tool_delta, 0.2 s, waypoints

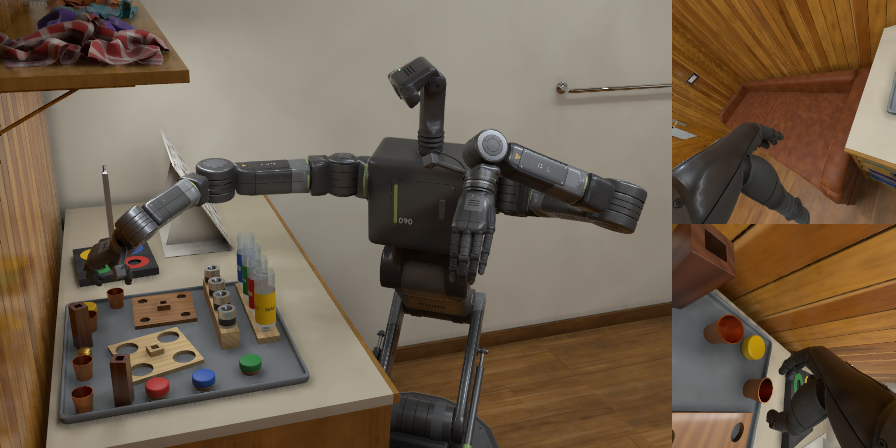R -515 765 1502, 5 87 50, -100 0 9, 53, tips 15 13 124, 24 81 125, 6 81 125, -10 40 66, -21 39 59. L 245 576 1217, 0 100 0, 30 0 95, 96, tips 15 12 123, 21 -106 124, 4 -106 125, -13 -107 122, -28 -104 102. Base. Camera 1665, 1 38 93, 100 -1 0

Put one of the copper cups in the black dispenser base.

R510501516500500500489t500506500i500498500m500498499r500500499l500500499 L500500500500500500500 B500500500
